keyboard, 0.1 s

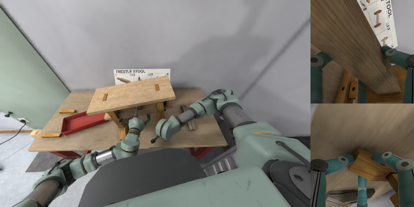R 64 639 323, 6 91 42, -18 -40 90, 43, tips 0 -26 145, 27 16 146, -27 15 146. L -89 517 393, 9 19 98, -12 -97 20, 69, tips 0 46 146, 36 -21 147, -36 -20 146. Base. Camera 669, 0 75 66, 100 0 0

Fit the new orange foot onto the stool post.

R> x15 L> d1 f1 x15
